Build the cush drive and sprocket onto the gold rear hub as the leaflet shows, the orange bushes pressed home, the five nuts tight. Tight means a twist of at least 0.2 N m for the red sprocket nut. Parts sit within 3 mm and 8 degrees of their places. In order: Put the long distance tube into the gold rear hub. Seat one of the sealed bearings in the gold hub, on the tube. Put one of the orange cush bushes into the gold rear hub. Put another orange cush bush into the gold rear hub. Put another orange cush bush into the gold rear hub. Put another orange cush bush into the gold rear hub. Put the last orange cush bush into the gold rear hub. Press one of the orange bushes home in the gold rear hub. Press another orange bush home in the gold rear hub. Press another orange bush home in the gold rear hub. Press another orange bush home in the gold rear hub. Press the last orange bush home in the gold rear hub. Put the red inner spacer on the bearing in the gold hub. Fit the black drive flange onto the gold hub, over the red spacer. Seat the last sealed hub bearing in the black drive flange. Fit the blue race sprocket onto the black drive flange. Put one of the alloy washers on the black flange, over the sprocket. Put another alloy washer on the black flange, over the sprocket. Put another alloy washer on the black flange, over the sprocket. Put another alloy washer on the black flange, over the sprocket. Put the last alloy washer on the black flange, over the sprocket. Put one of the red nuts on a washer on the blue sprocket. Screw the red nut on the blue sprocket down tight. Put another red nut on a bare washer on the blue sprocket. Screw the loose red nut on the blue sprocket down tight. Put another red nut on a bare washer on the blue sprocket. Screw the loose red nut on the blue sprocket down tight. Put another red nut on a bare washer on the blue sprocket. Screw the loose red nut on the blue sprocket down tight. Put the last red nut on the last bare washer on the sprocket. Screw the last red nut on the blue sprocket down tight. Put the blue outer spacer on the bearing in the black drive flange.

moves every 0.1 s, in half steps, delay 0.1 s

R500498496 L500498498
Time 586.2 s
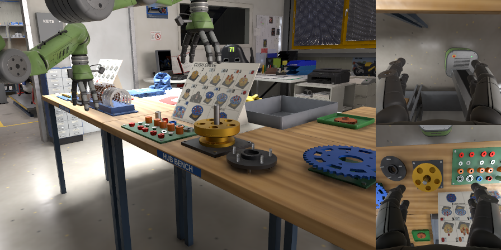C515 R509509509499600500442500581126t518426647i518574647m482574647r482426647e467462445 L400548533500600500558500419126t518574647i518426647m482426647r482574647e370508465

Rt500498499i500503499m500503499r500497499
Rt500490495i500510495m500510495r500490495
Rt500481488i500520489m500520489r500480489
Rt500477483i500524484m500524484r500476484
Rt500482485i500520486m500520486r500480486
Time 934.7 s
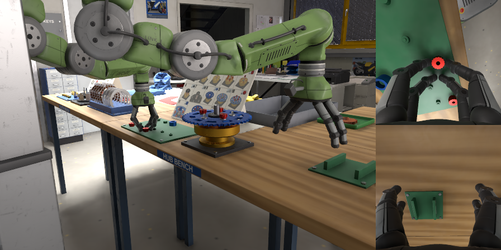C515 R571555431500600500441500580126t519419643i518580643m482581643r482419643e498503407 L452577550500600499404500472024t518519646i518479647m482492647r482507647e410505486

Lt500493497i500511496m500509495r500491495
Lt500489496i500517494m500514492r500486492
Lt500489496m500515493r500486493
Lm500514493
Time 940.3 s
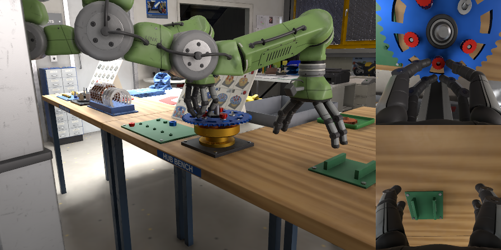C515 R571555431500600500441500580126t519419643i518580643m482581643r482419643e498503407 L507551489500600501567500425030t518523646i518477646m482488646r482512646e431491473

Lt500498501i500502501
L500498504i500502500
L508498510m500498500
L514498514i500501500r500501500
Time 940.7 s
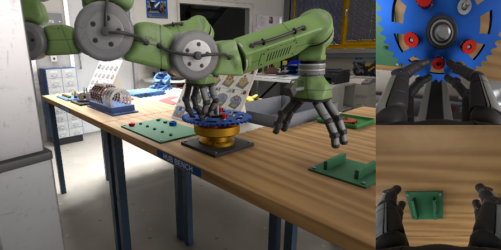C515 R571555431500600500441500580126t519419643i518580643m482581643r482419643e498503407 L508551489500600501567500425028t518522647i518477647m482479646r482521646e432491474

L512498512
L506498508t500494499i500505500m500504500r500495500
L500498504t500494500r500495500
Lt500494500i500505500m500504500
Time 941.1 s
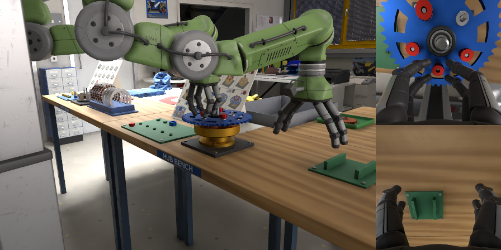C515 R572555431500600500441500580126t519419643i518580643m482581643r482419643e498503407 L510551492500600501566501425023t518519647i518480647m482479646r482520646e435490475

Lt500495500i500505500m500505500r500495500
Lt500495500i500505500r500495500
Lt500495500i500505500m500504500
Lt500495500i500505500m500505500r500495500
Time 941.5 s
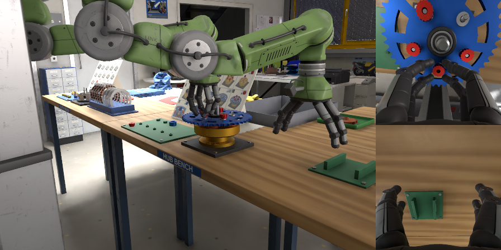C515 R571555431500600500441500580126t519419643i518580643m482581643r482419643e498503407 L510551492500600501567500425010t518512647i518486647m482485646r482514647e435491475

Lt500495500i500505500r500495500
Lt500499500i500505500m500505500r500495500
Li500505500m500505500r500495500
L496498500500528500500i500505500m500505500r500495500
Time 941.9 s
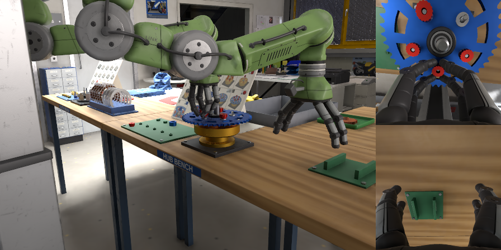C515 R571555431500600500441500580126t519419643i518580643m482581643r482419643e498503407 L510551492500600501567500425002t518509647i518491647m482489647r482509647e435491475

L496498500500576500500i500505500m500505500r500496500
L498498498500608500500t500497499i500504498m500503499r500497499
L498500498500618500500t500490496i500513494m500511495r500488494
L498500498498620500500t500484492i500521488m500520489r500479488
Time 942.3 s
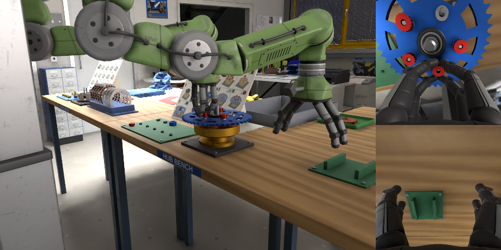C515 R571555431500600500441500580126t519419643i518580643m482581643r482419643e498503407 L510550492500600501514501401000t518508647i518494647m482493647r482506647e435493475

L496500500498620500500t500483491i500525485m500523486r500476485
L496498500500620500500i500524486r500476486
L498498500500620500500
L498498500500620500500m500522488r500477487
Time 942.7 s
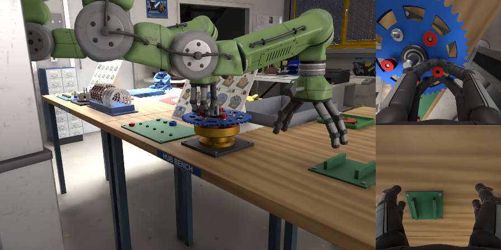C515 R571555431500600500441500580126t519419643i518580643m482581643r482419643e498503407 L510551492500600500431500427000t518505645i518495646m482495645r482505646e435497475

L498498500500620500500
L498498500500620500500
L498498498498620500500
L498498498498620500500
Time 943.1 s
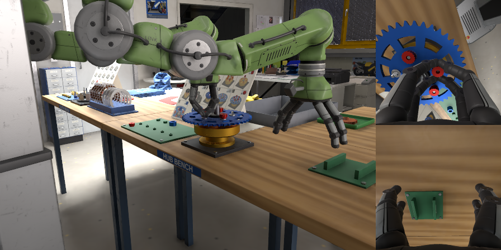C515 R571555431500600500441500580126t519419643i518580643m482581643r482419643e498503407 L510551492500600500400500508000t518505645i518495646m482495645r482505646e436500475

L498498498500620500500
L498498498500622500500
L498498498500620500500
L498498498500620500500
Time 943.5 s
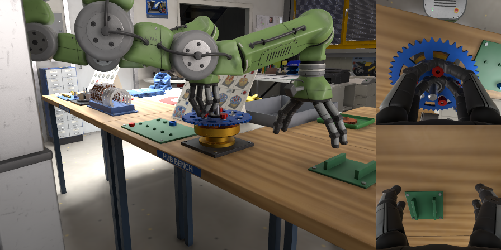C515 R571555431500600500441500580126t519419643i518580643m482581643r482419643e498503407 L510551492499600500444500583000t518505645i518495646m482495645r482505646e437503475

L496498498500620500500
L496498498500620500500
L496498498500620500500
L496498498500620500500
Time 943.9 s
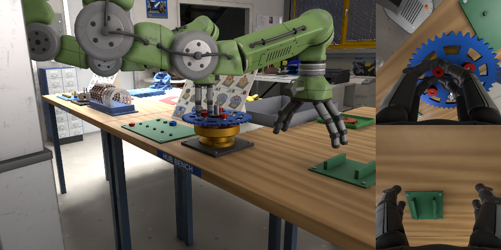C515 R571555431500600500441500581126t519419643i518580643m482581643r482419643e498503407 L510551492499600500530500595000t518505645i518495646m482495645r482505646e437507475

L496498500500620500500
L496498500500622500500
L496498500500620500500
L496498500500620500500e502504502
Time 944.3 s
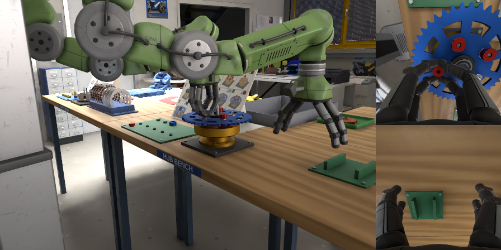C515 R571555431500600500441500581126t519419643i518580643m482581643r482419643e498503407 L510551492500600501593500536000t518505645i518495646m482495645r482505646e438511475

L496498500500620500500
L496498498500594500500t500487493i500521488m500519489r500479488
L496498498500546500500t500495497i500510494m500509495r500490494
Lt500504500i500497499m500497500r500503499
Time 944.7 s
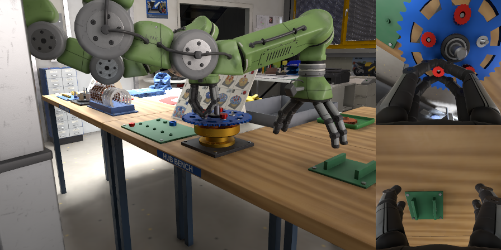C515 R571555431500600500441500580126t519419643i518580643m482581643r482419643e498503407 L510551492500600501593501463000t519505645i518495646m482495645r482505646e438512475

Lt500508501i500492501m500492501r500508501
Li500493501m500493501
Li500494501
hold
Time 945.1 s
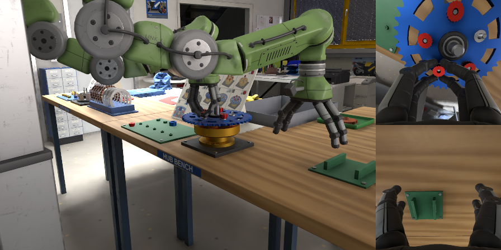C515 R571555431500600500441500580126t519419643i518580643m482581643r482419643e498503407 L510551492500600501592500461008t519512646i518488647m482488646r482512646e438512475

Li500499500
hold
hold
L498498500500450500500
L498498500500402500500
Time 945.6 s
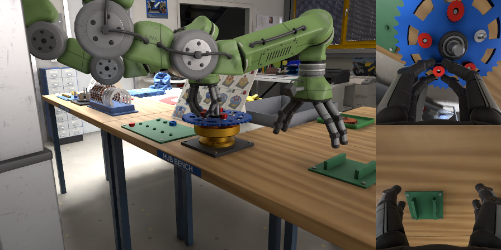C515 R571555431500600500441500580126t519419643i518580643m482581643r482419643e498503407 L510551492500600501597501475010t519513646i518487647m482487646r482513647e438511475

L496498500500384498500
L496498500500382498500
L496498500500380500500
L498498500500380500500
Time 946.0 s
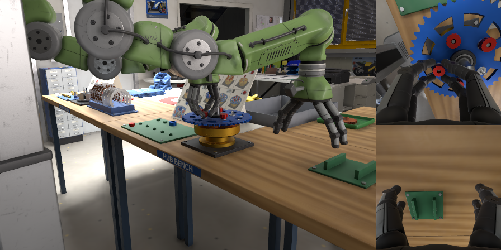C515 R571555431500600500441500580126t519419643i518580643m482581643r482419643e498503407 L510551492500600500581500559011t519513646i518487647m482487646r482513647e437507475

L498500500500380500500
L498498500500382500500
L496498500500382500500
L496500500500380500500
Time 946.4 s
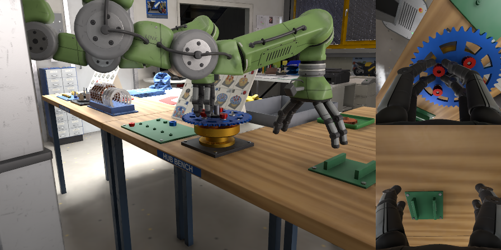C515 R571555431500600500441500580126t519419643i518580643m482581643r482419643e498503407 L510551492499600500505500600011t519513646i518487647m482487646r482513647e436502475

L498500500500382500500e500486500
L498498500500382500500
L498496500500380498500
L496498500500382500500
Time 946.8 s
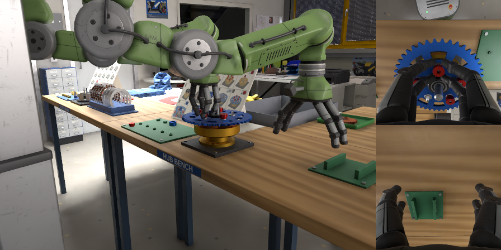C515 R571555431500600500441500580126t519419643i518580643m482581643r482419643e498503407 L511551492500600500426500567011t519513646i518487647m482487646r482513647e436498475

L496500500500380500500
L496500500500382500500
L496498500500380500500
L498498500500380498500e498486500
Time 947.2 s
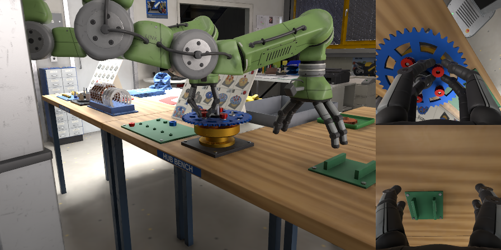C515 R571555431500600500441500580126t519419643i518580643m482581643r482419643e498503407 L510551492500600500401499484011t519513646i518487647m482488646r482513647e435493475

L498498500500382498500
L496498500500382500500e500498500
L496498500500382500500e502504500
L498498500500380500500e502504500
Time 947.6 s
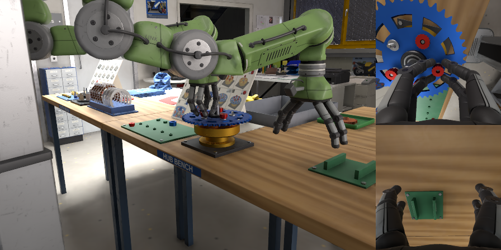C515 R571555431500600500441500580126t519419643i518580643m482581643r482419643e498503407 L510551492500600500449500414010t519513646i518487647m482487646r482513647e435492475

L498498500500380500500e502500500
L498500500500380500500t500497500i500502500m500502500r500497500e502500500
L498500500500380500500t500495500i500505500m500504500r500495500
L496500500500390500500r500495500
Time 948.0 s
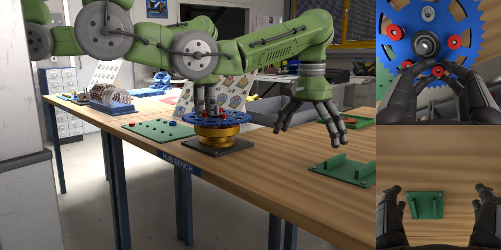C515 R571555431500600500441500580126t519419643i518580643m482581643r482419643e498503407 L510551492500600500536500407006t519511646i518489647m482489646r482511647e435491475

L496498500500432500500t500495500i500505500m500504500r500494500
L496498500502476500500t500495500i500505500m500504500r500495500
Lm500504500
L496498498500500498500t500499499i500502499m500501500r500497499
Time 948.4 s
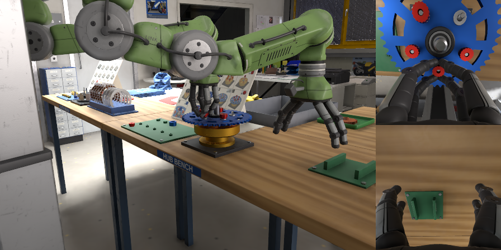C515 R571555431500600500441500580126t519419643i518580643m482581643r482419643e498503407 L510551492500600501562501422000t519507647i518493647m482492647r482507647e435490475

Lt500492496i500512494m500511495r500487494e502520502
Lt500485493i500521489m500520490r500478489
Lt500487494i500519490m500518491r500481490e506512502
Lt499486493i500521489m500520490r500479489e506508502
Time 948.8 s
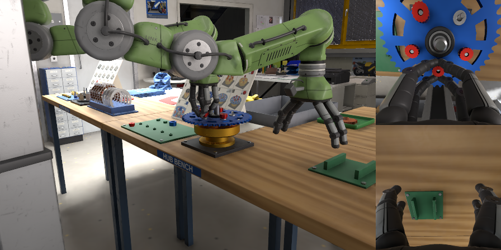C515 R571555431500600500441500580126t519419643i518580643m482581643r482419643e498503407 L510551492501600500562500422000t519505646i518494646m482494646r482504647e434491475

Lm500519490e506508502
L496498500500508500500t499488494i500518491m500517491r500482490
L496498500500550500500t500487493i500521489m500519490r500480489
L496498500500594500500t500485492i500523487m500521488r500477487
L496498500500616500500t500487493i500521489m500519490r500480489
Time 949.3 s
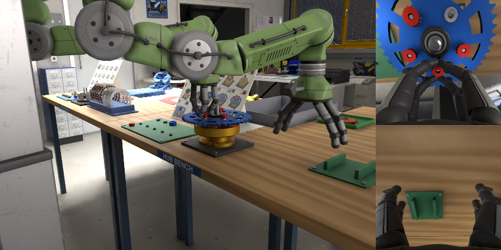C515 R571555431500600500441500580126t519419643i518580643m482581643r482419643e498503407 L510551492500600500531500405000t519504646i518494646m482494646r482504647e435492475

L498498500500620500500t499485492i500523487m500521488r500477487
L498500500500620500500t499484491i500525486m500523487r500475485
L496498498500620500500
L496498500500620500500
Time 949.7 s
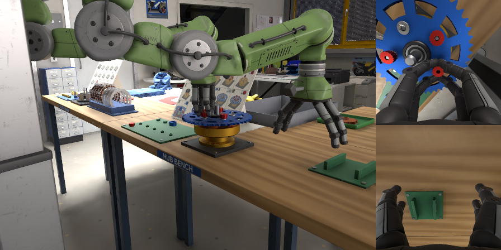C515 R571555431500600500441500580126t519419643i518580643m482581643r482419643e498503407 L510551492500600500445500416000t519504646i518494646m482494646r482504647e435496475

L498498500500622500500
L498498500500620500500
L498500500500620500500
L498500500498620500500
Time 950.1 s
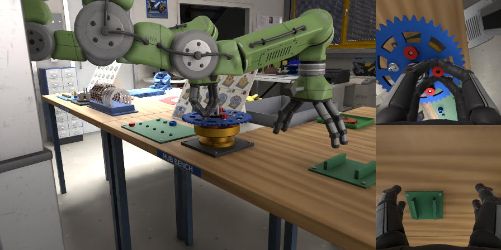C515 R571555431500600500441500580126t519419643i518580643m482581643r482419643e498503407 L510551492500600500400500491000t519504646i518494646m482494646r482504647e436499475

L498498498498620500500
L498498498500620500500
L498500498500620500500
L496500498500620500500
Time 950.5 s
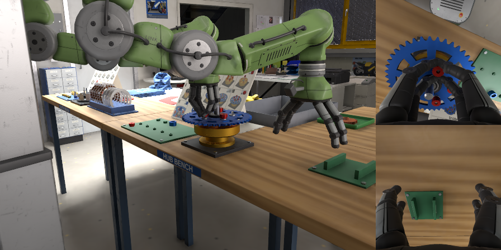C515 R571555431500600500441500580126t519419643i518580643m482581643r482419643e498503407 L511551492500600499431500572000t519504646i518494646m482494646r482504647e437502475

L496498498500620500500
L496498498500620500500
L496500498500622500500
L496500500500620500500
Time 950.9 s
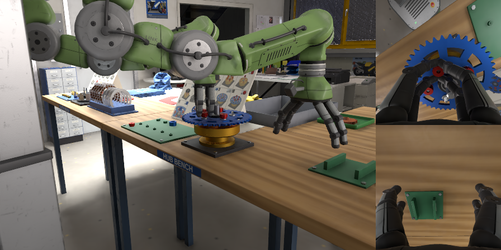C515 R571555431500600500441500581126t519419643i518580643m482581643r482419643e498503407 L511551492499600500513500599000t519504646i518494646m482494646r482504647e437506475

L496498500500620500500
L496500500500620500500
L498500500500620500500
L496498498500620500500
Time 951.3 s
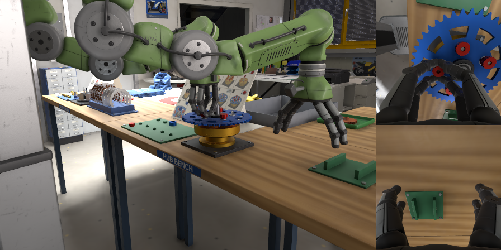C515 R571555431500600500441500581126t519419643i518580643m482581643r482419643e498503407 L511551492499600500586500552000t519504646i518494646m482494646r482504647e438509475

L496498498500622500500
L498498500500620500500e502508502
L498498500500610500500
L498498498500570498500t500490494i500518490m500516491r500483490
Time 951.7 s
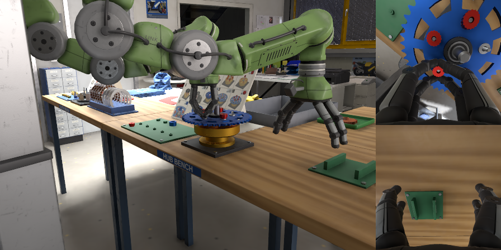C515 R571555431500600500441500580126t519419643i518580643m482581643r482419643e498503407 L510551492500600501595501467000t519504646i518494646m482494646r482504647e439512475

L498498498500526498500t500501499i500504497m500503498r500497497
Lt500508501i500494500m500494501r500507500
Lt500508501i500493500m500493501r500508500
L496498500i500494501
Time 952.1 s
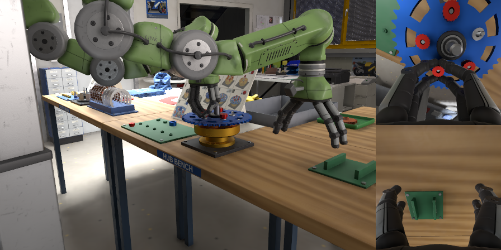C515 R571555431500600500441500580126t519419643i518580643m482581643r482419643e498503407 L511551492500600501590500457004t519510646i518491646m482490646r482509646e439512475

Li500495501
Li500498500m500499500
hold
L498500500
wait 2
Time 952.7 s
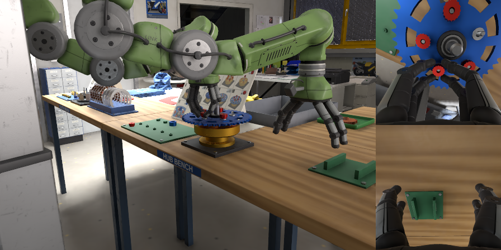C515 R571555431500600500441500580126t519419643i518580643m482581643r482419643e498503407 L510551492500600501590500457010t519512646i518486646m482487647r482513646e438513475

L498498500500450500500i500501500
L496496500500402500500
L496498500498382500500t500501500
L496498500500380500500
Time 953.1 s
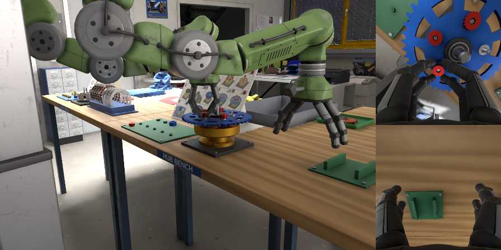C515 R571555431500600500441500580126t519419643i518580643m482581643r482419643e498503407 L510551492500600500599500514010t519513647i518487646m482487647r482513646e438510475

L498498500500380500500
L498498500500380500500
L498498500500380500500
L498498500500382500500e498486500
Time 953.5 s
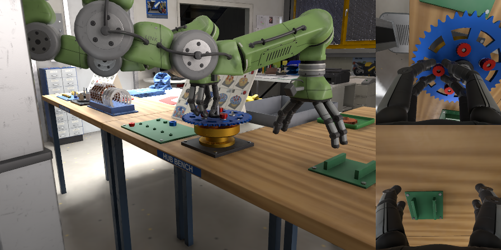C515 R571555431500600500441500580126t519419643i518580643m482581643r482419643e498503407 L510551492499600500551500586010t519513646i518487646m482487647r482512646e437505475

L496498500500382500500
L496500500500380500500r500502501
L498500500500380500500
L498498500500382498500
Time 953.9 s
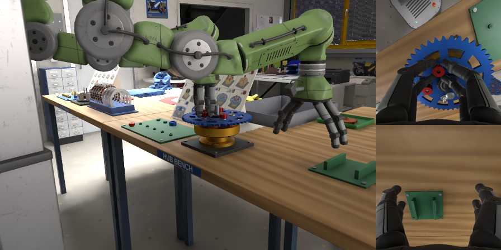C515 R571555431500600500441500580126t519419643i518580643m482581643r482419643e498503407 L511551492499600500465500594010t519513646i518487646m482487647r482513647e436501475

L496498500500382500500
L496498500500380500500
L498498500500380500500e500486500
L498500500500380500500
